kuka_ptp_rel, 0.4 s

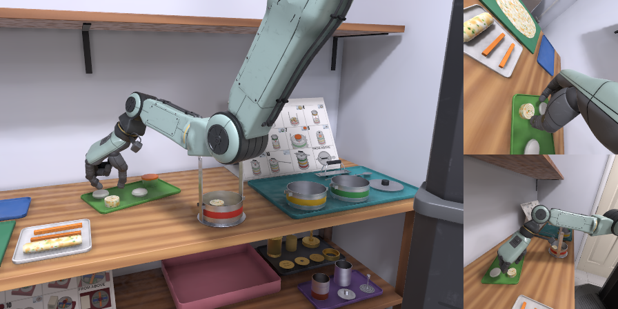R joints 10 25 75 17 -64 -59, 747 -71 74, 19 -28 -94, 77 64 -3, 24, tips 20 26 149, 20 86 150, 8 52 89, -13 48 79. Torso joints 767. Base. Camera -114 542 433, 56 -79 -26, -82 -58 1

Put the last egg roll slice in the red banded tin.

PTP_REL {A1 -0.02, A2 -0.01, A3 -2.85, A4 0.44, A5 2.72, A6 -0.96}
GRIP(27.6)
SET_thumb({thumb_x -0.1, thumb_y -3.0, thumb_z 0.0})
SET_index({index_x 0.2, index_y 2.7, index_z 0.1})
